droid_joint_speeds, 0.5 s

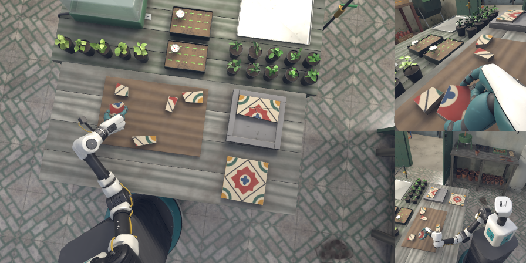R joints 34 -2 87 -50 -85 112, 596 -358 909, 67 -21 -71, -29 -96 1, 45, tips 15 6 124, 15 88 126, 6 44 63, -10 42 56, -22 41 51. Torso joints 278. Base. Camera 224 -575 2042, 9 -5 -99, -49 -87 0

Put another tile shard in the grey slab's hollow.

[0.00, 0.00, 0.02, 0.00, 0.01, -0.01, 0.69, 0.000, 0.000, 0.000, 0.000, 0.000, 0.000, 0.000, 0.000, 0.000, 0.000, 0.000, 0.000, 0.000, 0.000, 0.000, 0.000, -0.002, -0.002, -0.021]
